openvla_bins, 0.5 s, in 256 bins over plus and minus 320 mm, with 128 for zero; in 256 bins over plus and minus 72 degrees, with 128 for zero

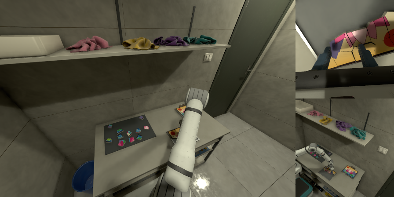R 349 300 951, 1 83 56, -99 7 -9, 58. Base. Camera 824, 0 -83 -56

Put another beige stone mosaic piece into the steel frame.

84 112 141 128 142 138 136 128 128 128
